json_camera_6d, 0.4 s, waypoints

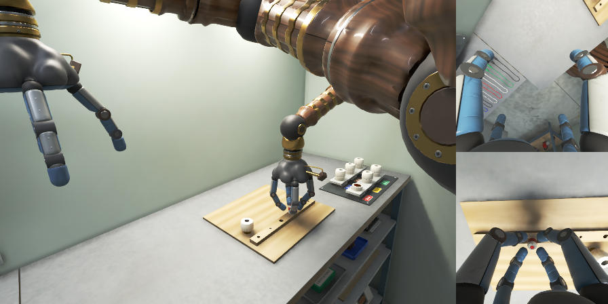R 226 190 848, 6 95 30, -100 3 9, 34, tips 0 -27 179, 27 0 179, 0 27 179, -27 0 179. L -296 8 397, 5 95 29, 76 -23 61, 195, tips 0 110 179, 110 0 179, 0 -110 179, -110 0 179. Base. Camera 501, -5 -95 -30
{"right": {"position": [0.226, 0.190, 0.848], "rotation": [-0.073, 0.302, -0.951, -0.996, 0.034, 0.088], "gripper": 0.034, "thumb": [0.000, -0.027, 0.179], "index": [0.027, 0.000, 0.179], "middle": [0.000, 0.027, 0.179], "ring": [-0.027, 0.000, 0.179]}, "left": {"position": [-0.296, 0.008, 0.397], "rotation": [-0.648, -0.190, 0.737, 0.759, -0.231, 0.608], "gripper": 0.195, "thumb": [0.000, 0.110, 0.179], "index": [0.110, 0.000, 0.179], "middle": [0.000, -0.110, 0.179], "ring": [-0.110, 0.000, 0.179]}, "base": [0.000, 0.000, 0.000]}

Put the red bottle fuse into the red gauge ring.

{"right": {"position": [0.226, 0.191, 0.849], "rotation": [-0.073, 0.302, -0.951, -0.996, 0.034, 0.087], "gripper": 0.003, "thumb": [0.000, -0.020, 0.178], "index": [0.020, 0.000, 0.178], "middle": [0.000, 0.018, 0.178], "ring": [-0.019, 0.000, 0.178]}, "left": {"position": [-0.296, 0.008, 0.397], "rotation": [-0.648, -0.191, 0.737, 0.759, -0.232, 0.608], "gripper": 0.195, "thumb": [0.000, 0.110, 0.179], "index": [0.110, 0.000, 0.179], "middle": [0.000, -0.110, 0.179], "ring": [-0.110, 0.000, 0.179]}, "base": [0.000, 0.000, 0.000]}
